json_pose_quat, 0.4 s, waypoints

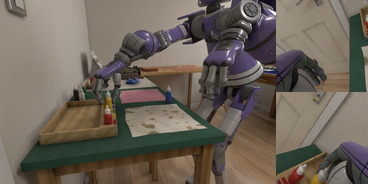R 701 137 99, 13 3 -99, 97 22 14, 19, tips 15 28 124, 24 65 125, 6 60 125, -10 43 56. L 451 344 143, 0 0 -100, -94 -34 0, 43, tips 15 -18 124, 24 -76 125, 6 -76 125, -10 -41 66. Base. Camera 797 637 259, -38 -89 -26, -92 40 -3
{"right": {"position": [0.701, 0.137, 0.099], "rotation": [0.043, 0.621, 0.781, 0.054], "gripper": 0.019, "thumb": [0.015, 0.028, 0.124], "index": [0.024, 0.065, 0.125], "middle": [0.006, 0.060, 0.125], "ring": [-0.010, 0.043, 0.056]}, "left": {"position": [0.451, 0.344, 0.143], "rotation": [0.002, -0.820, 0.572, 0.000], "gripper": 0.043, "thumb": [0.015, -0.018, 0.124], "index": [0.024, -0.076, 0.125], "middle": [0.006, -0.076, 0.125], "ring": [-0.010, -0.041, 0.066]}, "base": [0.000, 0.000, 0.000]}

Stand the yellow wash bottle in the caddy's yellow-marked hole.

{"right": {"position": [0.701, 0.137, 0.094], "rotation": [0.041, 0.621, 0.781, 0.054], "gripper": 0.005, "thumb": [0.015, 0.038, 0.122], "index": [0.023, 0.063, 0.124], "middle": [0.005, 0.053, 0.123]}, "left": {"position": [0.450, 0.344, 0.142], "ring": [-0.010, -0.040, 0.065]}}
